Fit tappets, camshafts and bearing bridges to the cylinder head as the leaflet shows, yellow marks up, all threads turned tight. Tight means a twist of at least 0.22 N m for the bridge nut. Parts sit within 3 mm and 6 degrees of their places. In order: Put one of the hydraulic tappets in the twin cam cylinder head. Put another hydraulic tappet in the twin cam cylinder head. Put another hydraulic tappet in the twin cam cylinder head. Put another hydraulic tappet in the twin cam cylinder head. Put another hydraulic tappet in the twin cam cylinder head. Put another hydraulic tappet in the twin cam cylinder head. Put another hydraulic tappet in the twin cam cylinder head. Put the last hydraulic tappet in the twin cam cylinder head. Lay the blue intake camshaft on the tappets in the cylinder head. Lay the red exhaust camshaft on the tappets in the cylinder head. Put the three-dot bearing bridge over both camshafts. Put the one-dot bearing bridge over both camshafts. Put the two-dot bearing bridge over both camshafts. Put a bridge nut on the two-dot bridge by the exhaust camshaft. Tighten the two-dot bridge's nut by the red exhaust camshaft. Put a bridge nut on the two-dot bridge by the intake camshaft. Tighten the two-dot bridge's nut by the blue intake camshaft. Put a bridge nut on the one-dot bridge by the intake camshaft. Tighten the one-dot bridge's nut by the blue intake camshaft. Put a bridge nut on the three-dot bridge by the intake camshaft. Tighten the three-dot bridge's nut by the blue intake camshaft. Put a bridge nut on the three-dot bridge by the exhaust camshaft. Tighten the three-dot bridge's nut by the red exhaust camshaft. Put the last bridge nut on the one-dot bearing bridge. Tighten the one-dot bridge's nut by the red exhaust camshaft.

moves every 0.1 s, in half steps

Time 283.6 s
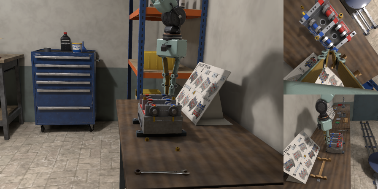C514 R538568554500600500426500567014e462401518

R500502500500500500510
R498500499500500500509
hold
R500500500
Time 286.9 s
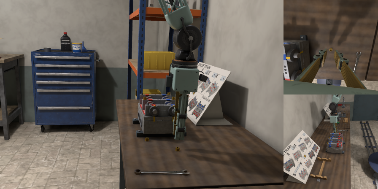C514 R539591474499600500502501400034e478407469

R500526500500500497500
R500512500
hold
R500500500
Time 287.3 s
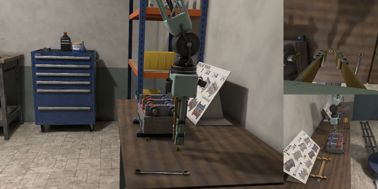C514 R539595474500600500502500400034e479409470

R500502500
hold
hold
hold
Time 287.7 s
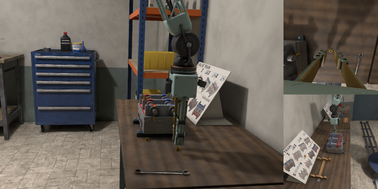C514 R539595474500600500502500400034e479409470

R500510500500494500500
R499520502500490500500
R499528502500492500500
R500530500498494499500
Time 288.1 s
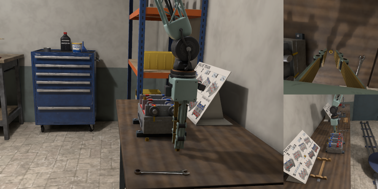C514 R539599474500600500507500400034e481412470

R500526500
R500520500
hold
hold
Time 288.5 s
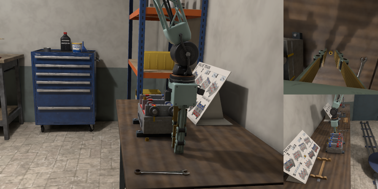C514 R539603474500600500508500400034e483415470

hold
R500500500500500500466
hold
hold
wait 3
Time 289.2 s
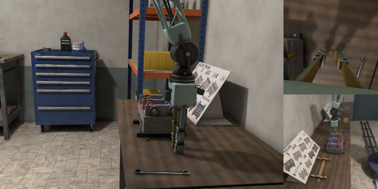C514 R539603474500600500508500400034e483415470

hold
hold
hold
hold
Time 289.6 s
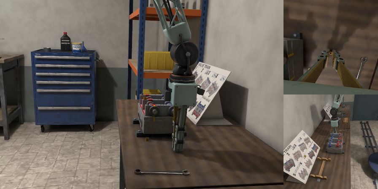C514 R539603474500600500508500400012e483415470

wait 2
R500494500
R499486502500498500500
R499470504500488500500
R501454508500478500500
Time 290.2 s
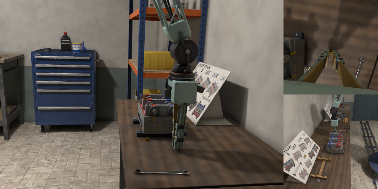C514 R539600475501600500512500401012e481412470

R501442516500462503500
R504438522500446503500
R504436528499434502500
R503434530500428500500
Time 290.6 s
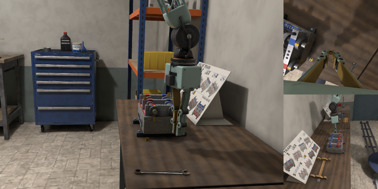C514 R540587479500600500547500412012e476403473

R503434530500426500500
R504436528500424503500
R503438530500424503500
R503438530500426503500
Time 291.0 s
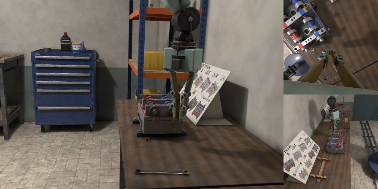C514 R541573485500600500587500450012e469395476

R503442530500426500500
R505452531500424500500
R503470530502424501500
R503484530502424501500
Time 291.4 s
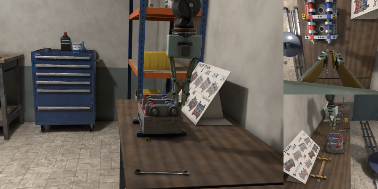C514 R541563491500600500600500504012e465389480

R504496528500424500500
R503498530500426500500
R505500531500426500500
R505500531500424500500
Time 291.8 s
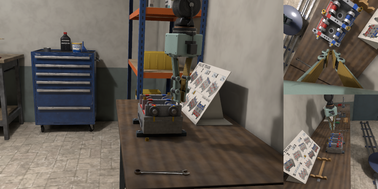C514 R542562498500600499583500556012e464390484

R503502530503424500500
R502502528503426500500
R503500530501426498500
R503500530500428500500
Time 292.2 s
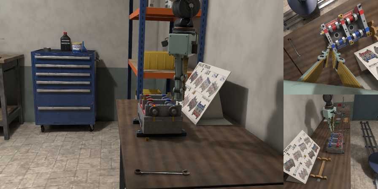C514 R543562504500600500540500592012e464391487

R504500525500436500500
R503500520502448501500
R499498514503462500500
R500500510501476498500
